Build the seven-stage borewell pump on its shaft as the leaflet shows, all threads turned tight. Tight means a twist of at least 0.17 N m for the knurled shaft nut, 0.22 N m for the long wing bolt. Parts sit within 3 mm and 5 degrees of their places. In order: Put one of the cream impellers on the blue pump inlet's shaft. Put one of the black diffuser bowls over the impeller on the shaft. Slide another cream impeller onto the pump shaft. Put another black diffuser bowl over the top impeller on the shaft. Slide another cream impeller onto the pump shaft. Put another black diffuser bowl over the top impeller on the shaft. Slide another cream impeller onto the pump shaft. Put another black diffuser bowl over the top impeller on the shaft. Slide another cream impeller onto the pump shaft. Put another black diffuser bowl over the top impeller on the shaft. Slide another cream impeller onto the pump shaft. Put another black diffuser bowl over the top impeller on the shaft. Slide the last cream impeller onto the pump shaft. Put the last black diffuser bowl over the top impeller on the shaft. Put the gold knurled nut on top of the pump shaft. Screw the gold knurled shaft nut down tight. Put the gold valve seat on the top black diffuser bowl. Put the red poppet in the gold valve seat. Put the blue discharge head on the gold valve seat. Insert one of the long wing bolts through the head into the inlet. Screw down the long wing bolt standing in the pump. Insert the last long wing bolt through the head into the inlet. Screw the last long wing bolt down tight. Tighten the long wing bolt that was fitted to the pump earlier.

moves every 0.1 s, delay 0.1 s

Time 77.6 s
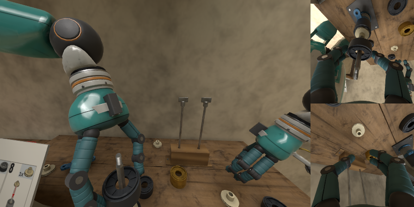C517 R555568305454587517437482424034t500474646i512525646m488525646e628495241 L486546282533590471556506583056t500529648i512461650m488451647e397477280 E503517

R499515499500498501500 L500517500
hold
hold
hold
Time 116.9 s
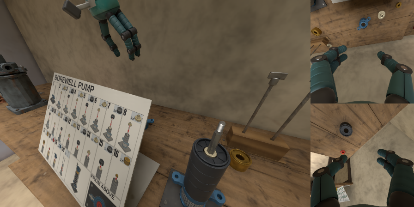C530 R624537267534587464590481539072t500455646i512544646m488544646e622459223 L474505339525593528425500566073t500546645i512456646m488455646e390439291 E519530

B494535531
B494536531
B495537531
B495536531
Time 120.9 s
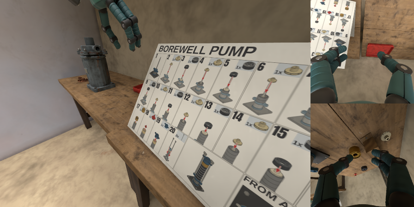C530 R642535288532587461592482535044t500469645i512530647m488530646e626471238 L475499341525593528425501566073t500546645i512456646m488455646e389455302 E519530

R548510501t500506499i500495499m500495499
R547510493500501499500t500501501i500498501m500498501
R543509489500502499500t500503500i500497500m500497500
R534511490t500509498i500493499m500493499
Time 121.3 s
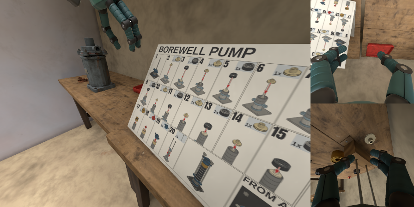C530 R663539288531587460593482532036t500474645i512526646m488526646e624474241 L475500341525593528425501566073t500546645i512456646m488455646e389455302 E519530

R525512493t500500501i500499500m500499500 L500500500
R514515496501501500500t500497501
R506516498i500503501m500503501
R501511500500500499500
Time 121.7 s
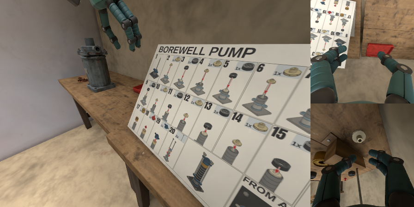C530 R672545285530587461594482530032t500475645i512524646m488524646e622477243 L475500341525593528425501566073t500546645i512456646m488455646e389455302 E519530

R500504500
hold
hold
R501513499t500504500i500496500m500496500
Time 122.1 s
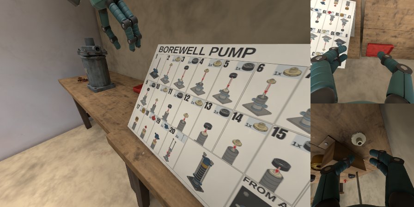C530 R672547285531587460593481531035t500473646i512525647m488525647e622478243 L475500341525592528425501566073t500546645i512456646m488455646e389455302 E519530

R501525499t500505500i500495500m500495500
R500529499t500502500i500499500m500498500
R500525500t500504499i500496499m500496499
R500516499t500509497i500492498m500493498
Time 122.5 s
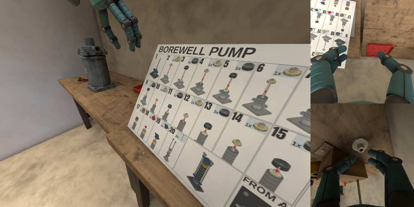C530 R672557285530587460593481530027t500478645i512522647m488522647e618484247 L475500341525593528425501566073t500546645i512456646m488455646e389455302 E519530

Rt500514495i500488497m500489497
hold
Rt500493503i500505502m500504502
Rt500490504i500506502
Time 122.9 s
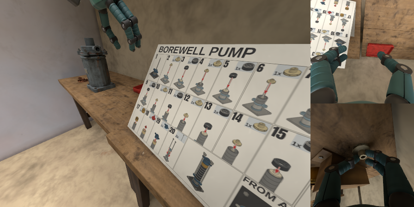C530 R672559285531587460593481531010t500487642i512515645m488512644e617485247 L475500341526593528425501566073t500546645i512456646m488455646e389455302 E519530

Rt500507500i500491497m500509502
Rt500506501i500490496m500507500
Rt500512496i500490496m500507500
Rt500514495i500490496m500507500
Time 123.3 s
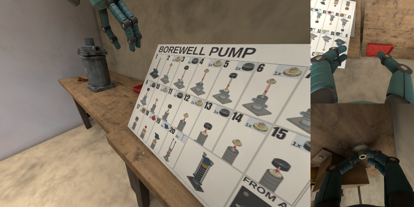C530 R672559285531587461593481531015t500486645i512514645m488522646e618485247 L475500341525593528425501566073t500546645i512456646m488455646e389455302 E519530

Rt500514494m500508500
Rt500512495i500488495m500508500
Rt500510495
hold
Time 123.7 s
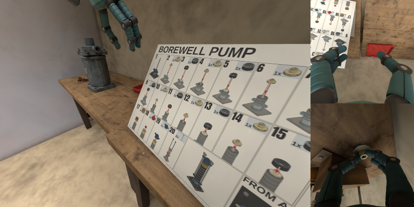C530 R672559285531587461593481531017t500490644i512516645m488531646e618485247 L475500341525593528425501566073t500546645i512456646m488455646e389455302 E519530

Rt500509496
hold
hold
R500492500 L504493499500492500500
R500483500 L508486497499484499500
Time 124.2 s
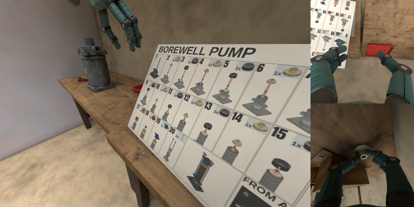C530 R672559285531587460593481531018t500490644i512516645m488533646e618485247 L475499341525593528424501565073t500546645i512456646m488455646e389455302 E519530

R499480501500499500500 L509484496499481499500
R497481502500498500500 L509485497499481499500
R495482504500495500500e510486492 L509484498499481499500
R492483507500492500500 L509484497499481499500
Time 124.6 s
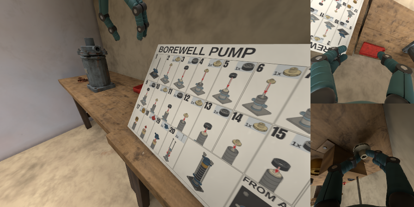C530 R671549286533587462592481535018t500490644i512516645m488533646e622479243 L479491339517592534407503537073t500546645i512456646m488455646e398454309 E519530

R488485510500491500500 L509485496499481499500
R486485513500490500500 L510485497499482499500
R480483519500486501500 L511486497499481499500
R474481523500482501500 L512488496499482499500e524488509
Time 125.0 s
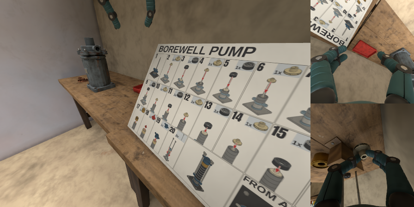C530 R666543291538587467586481547018t500490644i512516645m488533646e624475240 L483485338509593537401505513073t500546645i512456646m488455646e405452313 E519530

R467479525500480500500 L515494495499485500500e522484507
R462478525500478500500 L516500495500489500500e519488506
R459477521500477500500 L510503497e511494503
R456476517500477500500 L503501499500499499500
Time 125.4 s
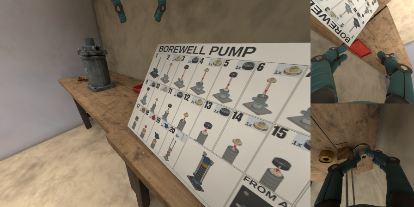C530 R648533303547587483563481575018t500490644i512516645m488533646e626468239 L489483336502593537400505492073t500546645i512456646m488455646e416447316 E519530

R454475512500477500500
R454477508499476500500 L499501500500500500500
R454476506500476500500e502485497
R453476503500477500500
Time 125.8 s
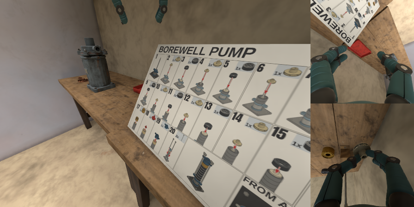C530 R628522307550586501532481593018t500490644i512516645m488533646e627463238 L489483336502593537400506492073t500546645i512456646m488455646e415447316 E519530

R452476501499477500500
R453476500500477501500 L500499500
R453477499500477501500
R453477499499477500500
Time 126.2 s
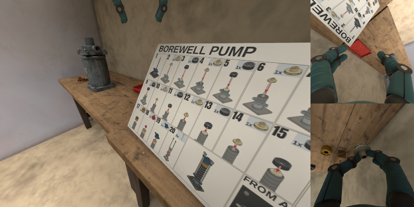C530 R607511307547587518497481598018t500490644i512516645m488533646e626458238 L489483336502593537400506492073t500546645i512456646m488455646e416447316 E519530

R453477499499477500500
R453477499500477500500e494487509
R453478498500477500500
R455481498500478500500
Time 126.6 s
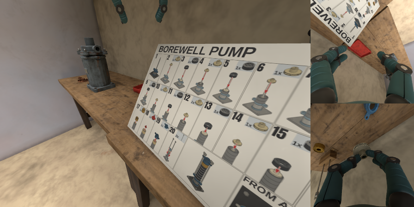C530 R588502307539586532467481592018t500490644i512516645m488533646e624455241 L489483336502593537400506492073t500546645i512456646m488455646e416447316 E519530

R464490499500484501500
R476498500500490501500
R488501500499495500500
hold
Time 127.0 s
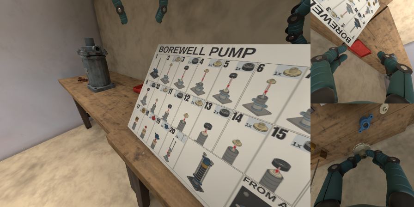C530 R574499307531587539447481583018t500490644i512516645m488533646e621453246 L489484336502593537400506492073t500546645i512456646m488455646e416447316 E519530

R500500500500500501500
hold
R500501500500500500500
hold
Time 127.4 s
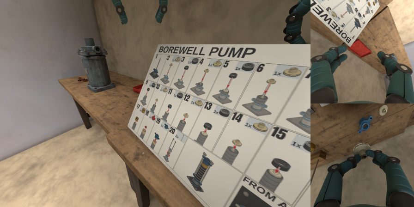C530 R574499307531587539447481583018t500490644i512516645m488533646e621453246 L489484336502593537400506492073t500546645i512456646m488455646e415447316 E519530

R500500500 B499497496
B496491489
B494485481
B491480475
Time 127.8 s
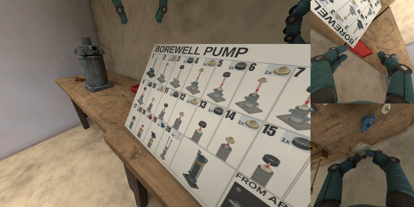C530 R574499307531587539447481583018t500490644i512516645m488533646e620453247 L489484336503593537401506492073t500546645i512456646m488455646e414447316 E519530

B489475469
B487472464
B486469460
B485467457
